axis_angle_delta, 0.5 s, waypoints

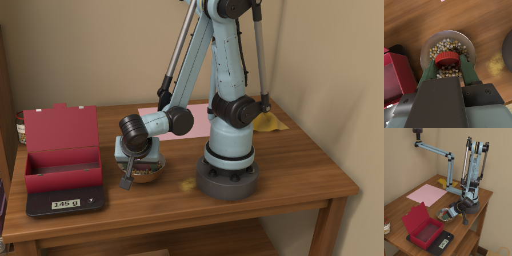R 210 -48 866, -15 -59 -80, -97 24 0, 53. Camera 335 819 1450, -24 -84 -48, -97 25 5

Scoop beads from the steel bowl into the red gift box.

position: 0.2 0.6 0.0; rotation: 0.97 -0.25 0.00 23.3; gripper: 4.3
